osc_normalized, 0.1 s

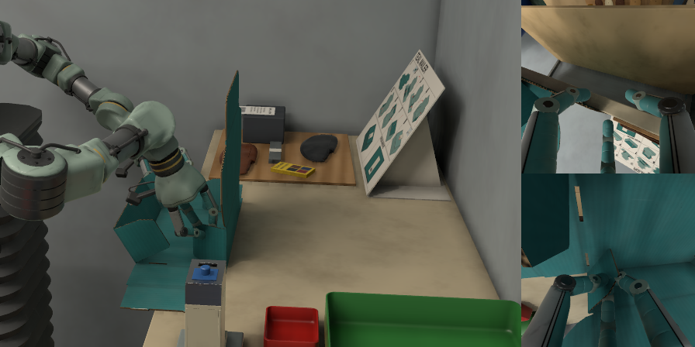R 568 -108 59, 38 19 -90, 41 84 35, 0, tips 0 -8 141, 3 3 147, -6 3 147. L 458 333 -8, 70 -40 -59, -16 71 -68, 58, tips 0 37 147, 33 -19 146, -32 -18 147. Base. Camera 724 -1578 707, -3 94 -34, 100 5 3

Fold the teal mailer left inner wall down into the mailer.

[0.000, 0.000, 0.000, 0.000, 0.000, 0.000, 0.48, 0.000, 0.000, 0.000, 0.000, 0.000, 0.000, 0.000, 0.000, 0.000, 0.037, -0.007, 0.035, -0.010, 0.019, -0.032, 0.17, 0.000, 0.000, 0.000, 0.000, 0.000, 0.000, 0.000, 0.000, 0.000, 0.000, 0.000, 0.000]
